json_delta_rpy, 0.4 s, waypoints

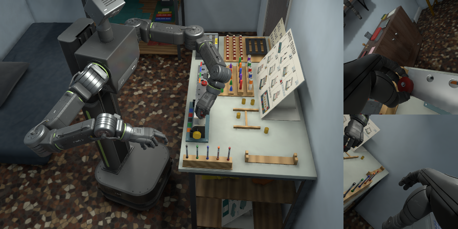R 442 -374 291, 31 14 -94, 85 40 34, 71, tips 13 -3 105, 20 81 105, 5 81 106, -8 34 56, -18 33 50. L 525 -67 173, 0 -1 -100, 40 92 -1, 18, tips 10 -24 104, 23 -55 106, 5 -53 105, -8 -36 47, -18 -35 43. Base. Camera 832 -978 1190, -31 62 -72, 92 38 -7

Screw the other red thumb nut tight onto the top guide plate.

{"right": {"position": {"x": -0.4, "y": 0.4, "z": 0.3}, "thumb": {"thumb_x": -0.2, "thumb_y": 0.1, "thumb_z": 0.0}, "index": {"index_x": 0.3, "index_y": 0.8, "index_z": 0.6}, "middle": {"middle_x": 0.0, "middle_y": 0.2, "middle_z": 0.0}, "little": {"little_x": 0.3, "little_y": 0.0, "little_z": 0.1}}, "left": {"position": {"x": -0.7, "y": 1.9, "z": 1.9}, "rotation": {"roll": 0.3, "pitch": 0.1, "yaw": -0.2}, "grip": 0.08, "thumb": {"thumb_x": 0.4, "thumb_y": 0.6, "thumb_z": 0.0}, "index": {"index_x": -0.2, "index_y": -0.1, "index_z": 0.0}, "middle": {"middle_x": 0.0, "middle_y": -0.2, "middle_z": 0.1}, "ring": {"ring_x": -0.2, "ring_y": 0.7, "ring_z": 0.6}, "little": {"little_x": 0.3, "little_y": 0.0, "little_z": -0.1}}}
